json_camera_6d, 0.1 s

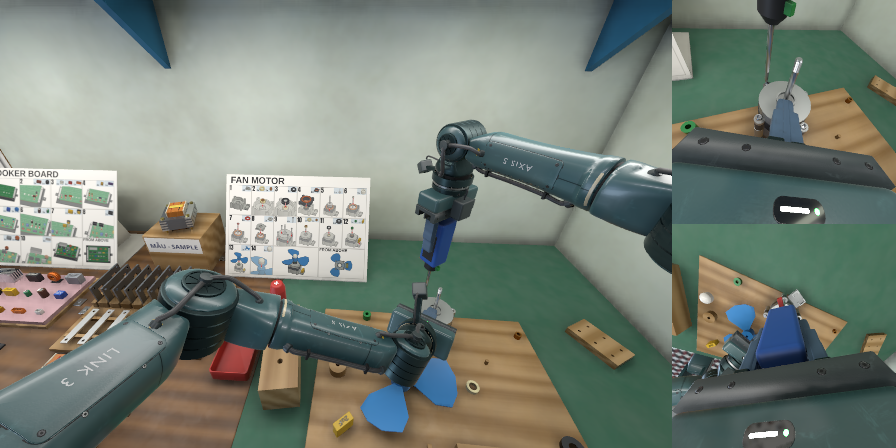R 209 36 585, 0 84 55, 85 -29 44, 42. L 204 194 607, 48 -3 87, 84 30 -45, 0. Base. Camera 586, 0 -84 -54
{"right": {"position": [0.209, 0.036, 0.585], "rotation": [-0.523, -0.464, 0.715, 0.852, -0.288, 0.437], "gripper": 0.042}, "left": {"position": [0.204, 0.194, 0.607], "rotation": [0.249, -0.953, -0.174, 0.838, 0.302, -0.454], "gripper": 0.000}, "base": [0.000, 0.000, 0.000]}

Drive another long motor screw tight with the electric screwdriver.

{"right": {"position": [0.212, 0.040, 0.587], "rotation": [-0.522, -0.453, 0.723, 0.853, -0.281, 0.440], "gripper": 0.032}, "left": {"position": [0.201, 0.216, 0.619], "rotation": [0.277, -0.954, -0.117, 0.840, 0.300, -0.453], "gripper": 0.000}, "base": [0.000, 0.000, 0.000]}
